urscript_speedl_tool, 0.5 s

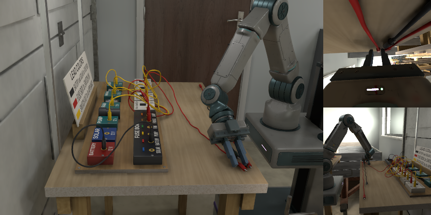R 235 467 801, 25 57 -78, 95 0 30, 22. Base. Camera 1266, 1 36 93, 100 -3 0

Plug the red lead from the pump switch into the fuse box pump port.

speedl(in_tool([0.004, -0.001, 0.004, 0.00, 0.00, 0.00]), a=5)
rq_move(255)
set_base([0.000, 0.000, 0.000])
